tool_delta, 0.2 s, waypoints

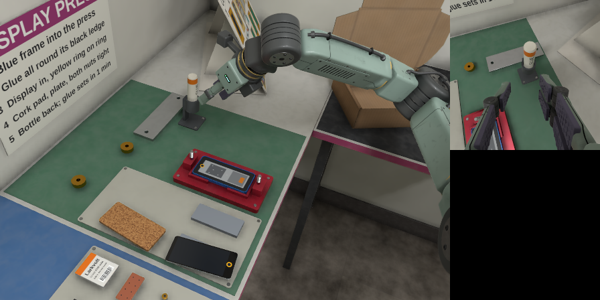R 9 527 731, -44 79 43, 70 0 71, 46. Base. Camera 661, 4 69 72, 100 -6 0

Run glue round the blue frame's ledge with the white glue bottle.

R516507514498501502500
